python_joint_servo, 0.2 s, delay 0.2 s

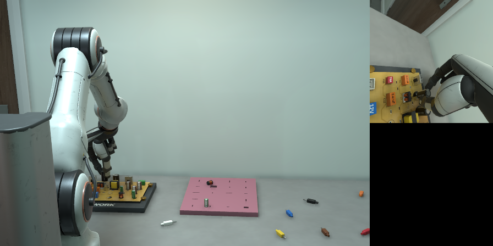R joints -7 37 88 37 25 -89, 788 148 81, 22 -15 -96, 66 75 3, 4, tips 31 47 177, 30 88 179, 8 57 91, -14 53 84, -30 53 77. Torso joints 487. Base. Camera -658 -344 593, 96 14 -23, 13 -99 -3
arm.servo_j([-0.121, 0.641, 1.538, 0.651, 0.444, -1.559])
arm.gripper.move(0.004)
arm.move_thumb(0.031, 0.047, 0.177)
arm.move_index(0.030, 0.088, 0.179)
arm.move_middle(0.008, 0.057, 0.091)
arm.move_ring(-0.014, 0.053, 0.084)
arm.move_little(-0.030, 0.053, 0.077)
torso.move(0.487)
base.move(0.000, 0.000, 0.000)

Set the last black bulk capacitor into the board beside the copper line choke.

arm.servo_j([-0.119, 0.647, 1.545, 0.689, 0.434, -1.594])
arm.gripper.move(0.000)
arm.move_thumb(0.031, 0.050, 0.177)
arm.move_index(0.030, 0.085, 0.178)
arm.move_ring(-0.014, 0.054, 0.084)
arm.move_little(-0.029, 0.053, 0.077)
